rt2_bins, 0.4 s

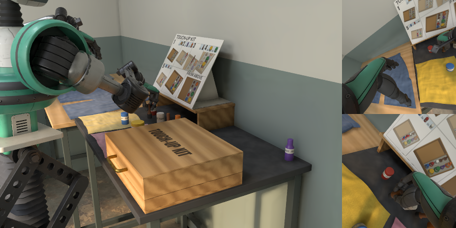R 603 40 61, 1 0 -100, 99 -14 1, 6, tips 15 35 124, 24 56 126, 6 56 125, -10 42 56, -22 42 51. L 479 287 283, 0 0 -100, -100 1 0, 96, tips 15 12 123, 21 -106 124, 4 -106 125, -13 -107 122, -28 -104 102. Base. Camera -412 -1020 509, 70 64 -31, 66 -75 -3

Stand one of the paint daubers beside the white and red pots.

0 128 128 124 128 128 126 255 128 128 128 128 128 128 128 128 128 128 128 128 128 128 128 128 128 128 128 128 128 0 128 128 128 128 128 128 128 128 128 128 128 128 128 128 128 128 128 128
